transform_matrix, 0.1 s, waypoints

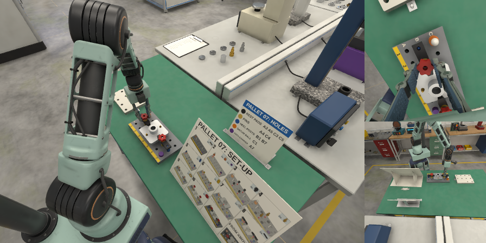R 463 197 960, 1 0 -100, 86 -51 1, 35. Base. Camera 11 -274 1655, 56 31 -77, 47 -88 -2
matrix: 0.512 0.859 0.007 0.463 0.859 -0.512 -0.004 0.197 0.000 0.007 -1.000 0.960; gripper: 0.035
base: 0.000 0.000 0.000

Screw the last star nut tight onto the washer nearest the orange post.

matrix: 0.986 0.168 -0.002 0.465 0.168 -0.986 -0.007 0.198 -0.003 0.007 -1.000 0.960; gripper: 0.001
